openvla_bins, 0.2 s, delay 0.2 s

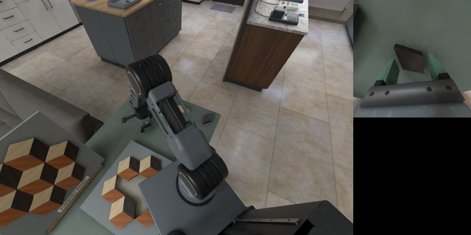R -183 42 866, 0 57 82, -48 -72 50, 68. Base. Camera 1600, 0 -57 -82

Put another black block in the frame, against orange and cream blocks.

128 128 128 128 128 128 130 128 128 128
